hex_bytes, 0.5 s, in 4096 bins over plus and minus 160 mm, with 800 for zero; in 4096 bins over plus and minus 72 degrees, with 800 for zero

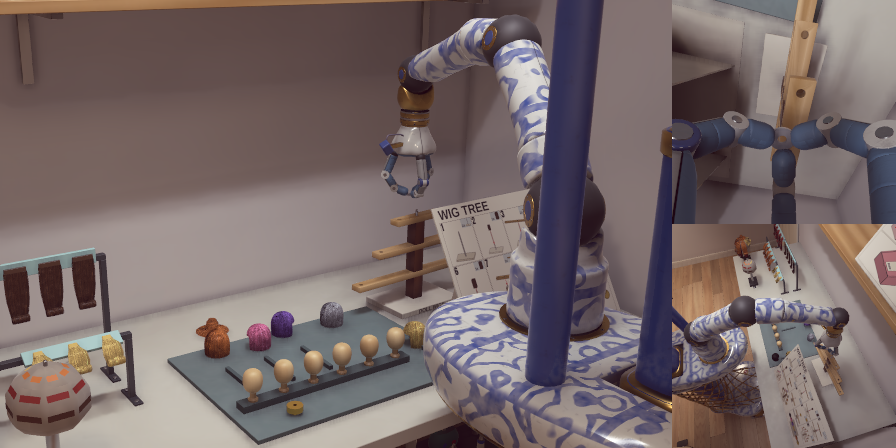R 162 495 1758, 0 100 0, -31 0 95, 14, tips 0 -16 132, 13 7 132, -12 7 132. Base. Camera 747, 0 30 95, 100 -1 0

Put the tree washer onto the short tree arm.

7009128A0800800800FFF800800800800800800800800800800800800
